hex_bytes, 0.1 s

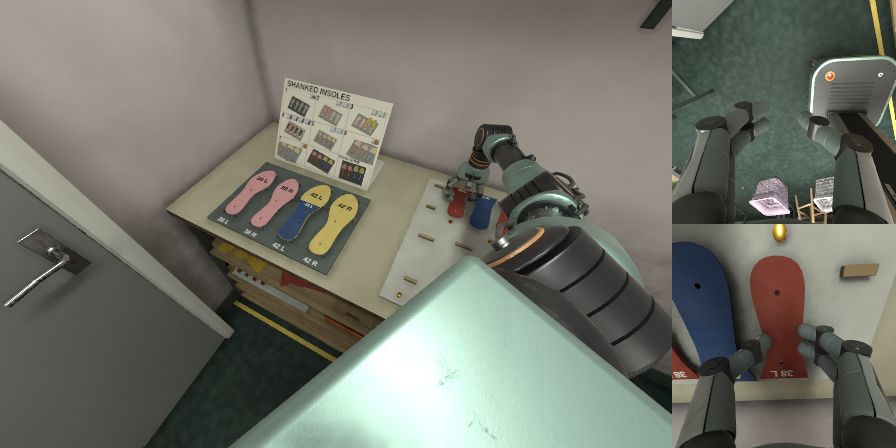R 426 636 611, 0 100 0, -89 0 46, 29, tips 0 -23 146, 12 23 147, -12 23 147. L -327 738 -121, -9 99 -10, 86 12 49, 30, tips 0 24 145, 12 -23 147, -12 -23 147. Base. Head -36 52. Camera 1512, 0 79 61, 100 0 0

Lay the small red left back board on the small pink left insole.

7FF8057C3800800800E36800800800800800800800800800800800800800800800C32800800800800800800800800800800800800800800
